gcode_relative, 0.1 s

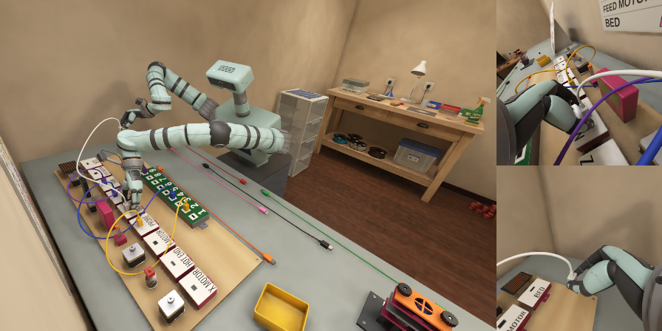R 577 -269 157, 71 -1 -71, -1 -100 0, 5, tips 13 26 104, 13 49 105, 6 38 53. L 724 81 47, 37 2 -93, 2 -100 -1, 17, tips 13 -18 104, 13 -60 106, 5 -37 59. Base. Camera 911 686 565, -68 -53 -51, -67 74 12

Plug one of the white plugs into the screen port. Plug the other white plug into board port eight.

T1 G91 G1 X0.0 Y0.0 Z0.0 A0.0 B0.0 C0.0 S0.0
T2 G91 G1 X0.0 Y0.0 Z0.0 A0.0 B0.0 C0.0 S17.7
